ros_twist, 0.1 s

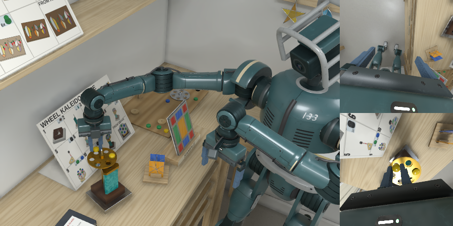R 549 -478 207, 0 0 -100, -87 49 0, 21. L 415 -31 339, 0 0 -100, 0 -100 0, 110. Base. Camera 1119 415 1145, -58 -55 -60, -72 69 6

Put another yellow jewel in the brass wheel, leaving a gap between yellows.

right_twist: {linear: {x: -0.001, y: 0.004, z: -0.031}, angular: {x: 0.00, y: 0.00, z: 0.00}}
right_gripper: {position: 0.015}
left_twist: {linear: {x: 0.000, y: 0.000, z: 0.000}, angular: {x: 0.00, y: 0.00, z: 0.00}}
left_gripper: {position: 0.110}
cmd_vel: {linear: {x: 0.000, y: 0.000}, angular: {z: 0.00}}
